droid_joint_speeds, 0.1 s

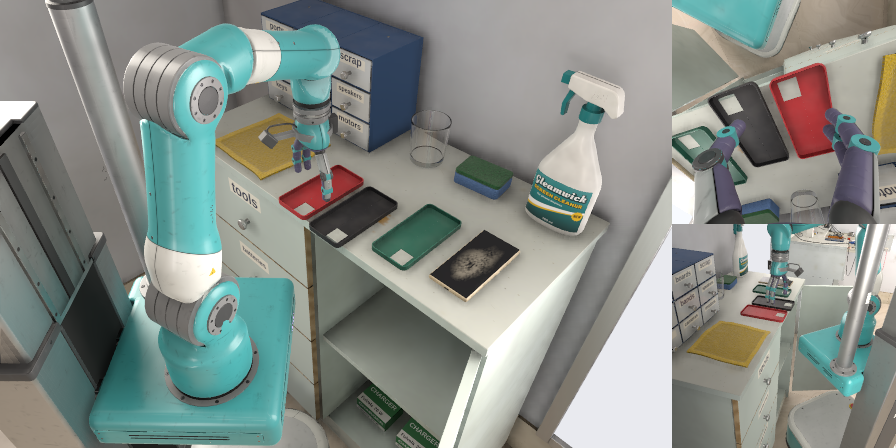R joints -60 4 106 -24 83 -83, 214 271 932, -1 0 -100, -48 88 1, 81, tips 0 -48 124, 10 48 125, -10 48 125. Torso joints 410. Camera 271 -464 1478, -2 75 -66, 100 2 -1

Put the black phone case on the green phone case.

[0.47, 0.24, -0.04, 0.05, -0.21, -1.01, 0.29, 0.000, 0.000, 0.000, 0.000, -0.010, -0.005, 0.000, -0.010, -0.005, 0.000]
